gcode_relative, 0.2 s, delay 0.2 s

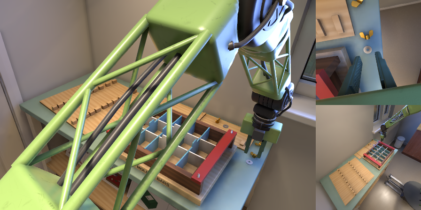R 950 -253 43, -1 0 -100, -6 -100 0, 31. Base. Camera 257 -230 632, 75 37 -55, 46 -89 3

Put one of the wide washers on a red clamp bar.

G91 G1 X-0.5 Y0.0 Z-0.1
